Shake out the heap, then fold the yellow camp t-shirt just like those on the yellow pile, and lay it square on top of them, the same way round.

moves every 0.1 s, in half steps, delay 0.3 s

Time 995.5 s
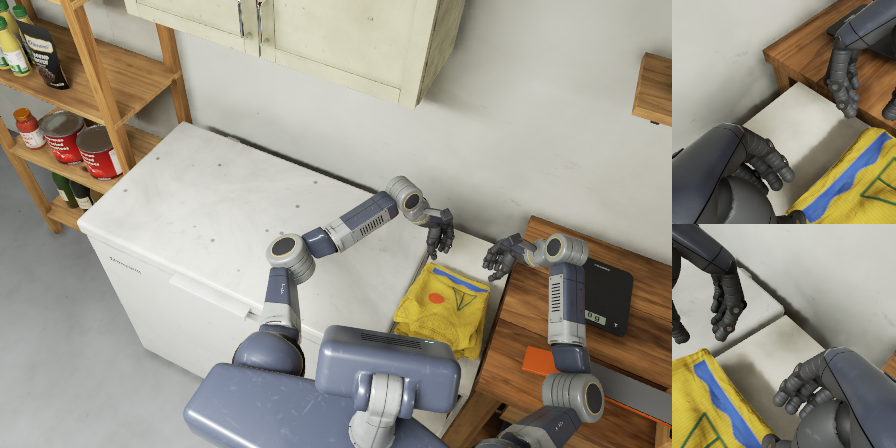C550 R616772436463592486500515599026t515526624i521567625m504568625r488568621l472570609e633751346 L585772450515592463426486435026t515474624i521432625m504433625r487432622l473430609e490743420

R497468476513500494500e516502476 L484468482511500495500
R497472476511500495500e515500479 L483470484511500495500
R496476479510500496500 L485476483510500494500
R497482483506500499500 L487482487507500496500
R499486487503500498500 L491486489503500498500
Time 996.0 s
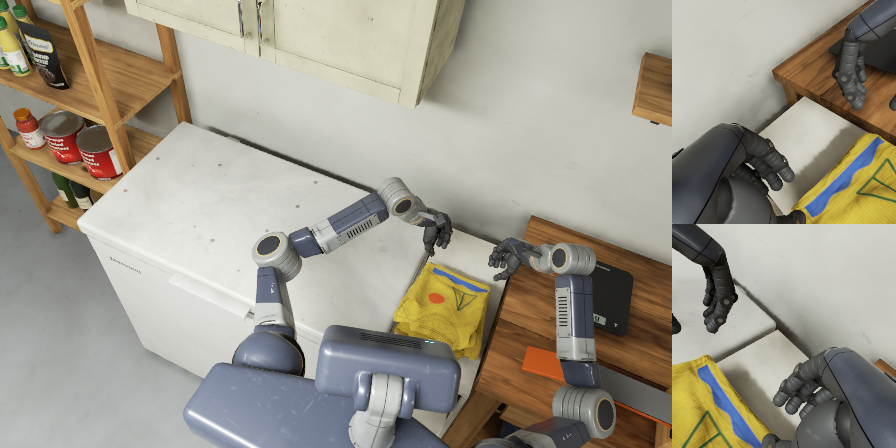C550 R616763431468595497501503600026t515526624i521567625m504568625r488568621l472570609e638753339 L581763447519594473425497434026t515474624i521432625m504433625r487432622l473430609e482742421

R497492492 L494492494502500499500
R498496497502500499500
R498498497
hold
Rt500497500i500504500m500503500r500504500l500504500 Lt500503500i500497500m500497500r500497500l500497500
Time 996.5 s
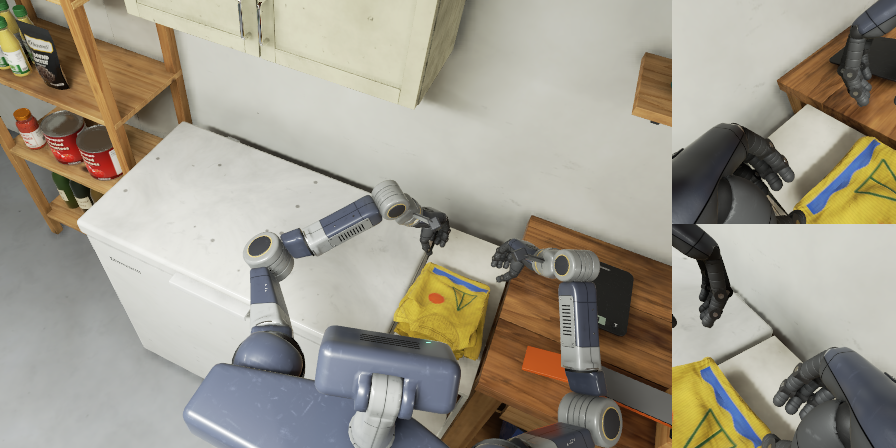C550 R616760428470595501501499600026t515526624i521567625m504568625r488568621l472570609e640753336 L579760445522595478425502434026t515474624i521432625m504433625r488432622l473430609e478742421

R497496492502498499500t500489500i500512500m500511500r500511500l500511500 L495496492503504501500t500511500i500489500m500488500r500489500l500489500
R493492485502494496500t500481500i500520500m500515500r500518501l500520500 L488492489506508501500t500519500i500481500m500485501r500482500l500481500e488490500
R489486474505492492500t500475500i500525500m500521500r500525500l500520498 L479486482510512501500t500525500i500475500m500479501r500475500l500480498e480494498
R486480466507488489500t500479501i500522500m500523500r500520500l500518495 L471482476513516502500t500524500i500479501m500477501r500480500l500483495e477496498
R486480462506486487500t500486501m500518500r500514499 L466482472515518502500t500515500m500481499r500486499l500490496
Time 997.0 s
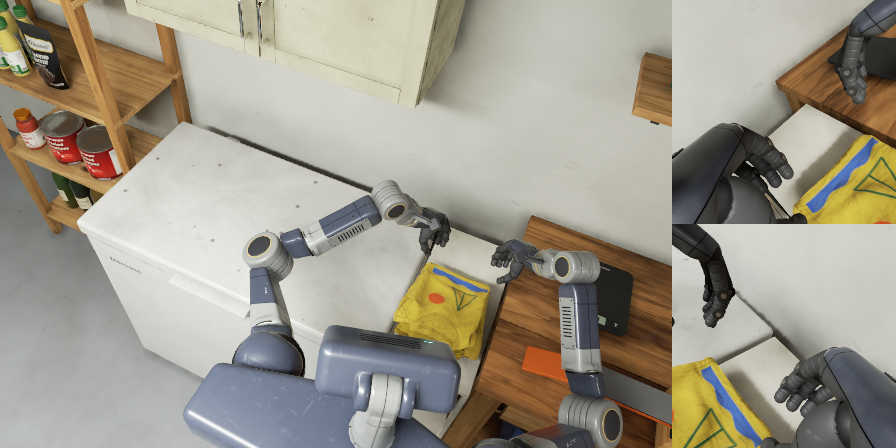C550 R616759427470595502500498600039t515520624i521574625m504574625r488574621l472577610e640754335 L579759444521595479424502435039t515480624i521426625m504426625r487426622l472424610e477742421

R485482460506488487500t500492500i500507500r500508500l500508496 L466484472515520502500t500508500i500493500m500489499r500492500l499490496
R484482458509488488500i500502500 L465484470514520503500r500495500l499493497
R484484458507486489500 L462486469513518502500
R484486456507486489500 L459486469514518500500
R484486456507488489500e510500475 L459488469515518502500
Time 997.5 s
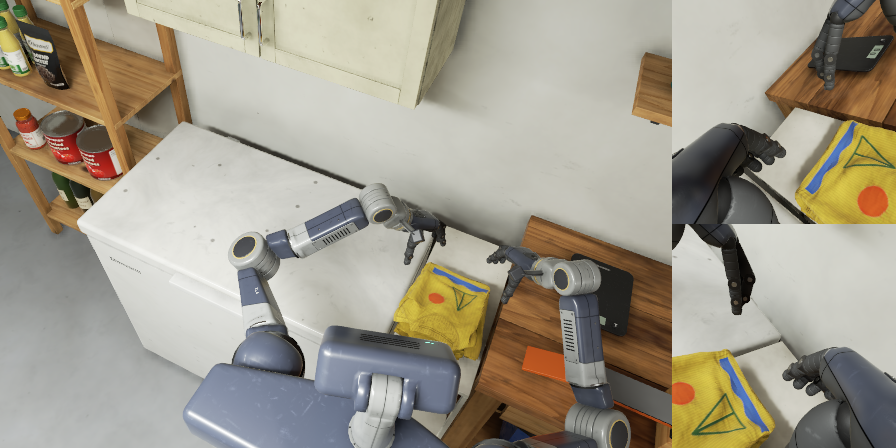C550 R613755418481598505488492599092t515494625i521601626m504600626r488600622l473598606e642754330 L570755438517598488414509449092t515507625i521400626m504399625r487400622l472402605e470741420

R484488456507488489500 L458492467514518503500
R483490454506486487500 L457494465513520502500e461504487
R482492452505488490500 L456496466511518503500
R482494452503492493500 L454496467508516502500
R484496451502496496500 L453498466506514501500
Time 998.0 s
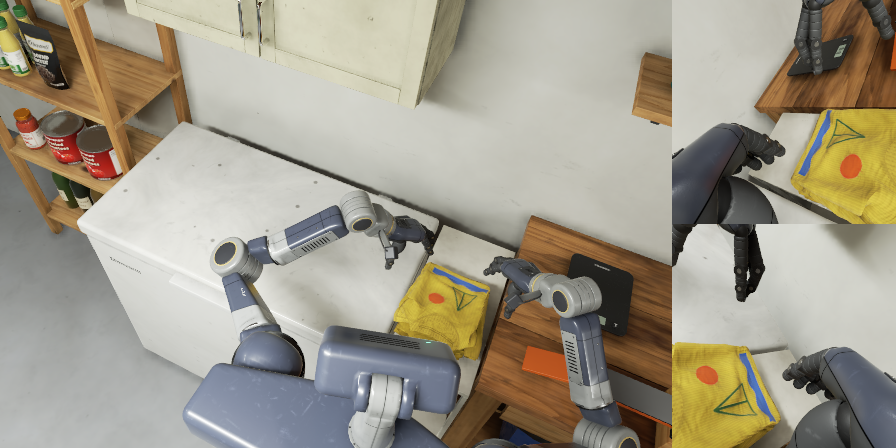C550 R609751406491599511475487596093t515493625i521601626m504601626r488602622l473598605e645755324 L559753430514599499407513466093t515507624i521399626m504399625r487398622l472399604e460743417

R485496450502496499500 L450500465503512501500
R484494448 L447498464500510500500
R482496448498498501500e504502476 L445498464498510501500
R483496447e505500474 L442500460498510501500
R484496444498498501500e503504475 L441500462500510500500
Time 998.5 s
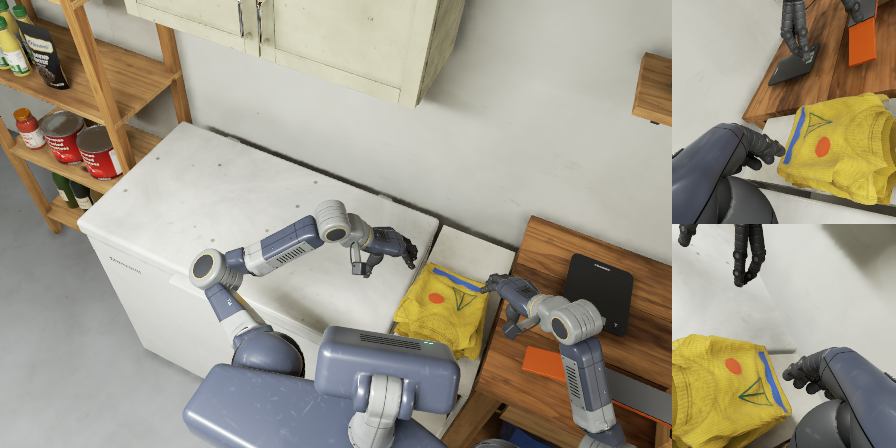C550 R605750393496599514468486594093t515493625i521601626m504601626r488602622l473598605e646758317 L546752421514599504403514481093t515507624i521399626m504399625r487398622l472399604e449746412

R484498448e502506477 L445500464500510500500
R486498455500498500500 L451498467498508501500
R489498464 L463500474498506501500e475508475
R491500475 L472500482
R495500484 L484500489501502502500
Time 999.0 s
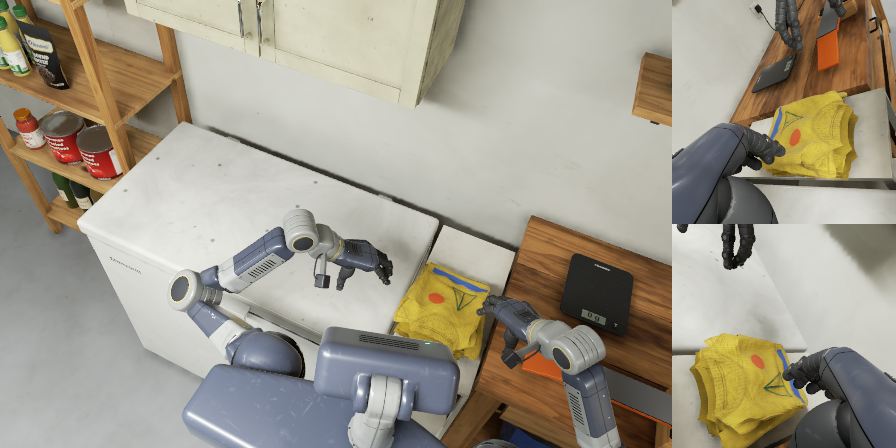C550 R600750379495599513467486593093t515493625i521601626m504601626r488602622l473599605e647759310 L531752411514599502402514489093t515507624i521399626m504399625r487398622l472399604e438752403

hold
hold
R504502502498504501500t500501500i500498500m500498500r500498500l500497502 L506502501497494499500t500497500m500502500r500502500l500502501
R507506507499508503500t500510500i500490500m500490500r500490500l500490504 L512506504494488499500t500488500i500508500m500511500r500510500l501509504
R512512511498514504500t500511500i500489500m500489500r500489500l500489504 L520512509494482499500t500487500i500509500m500512500r500511500l501509504
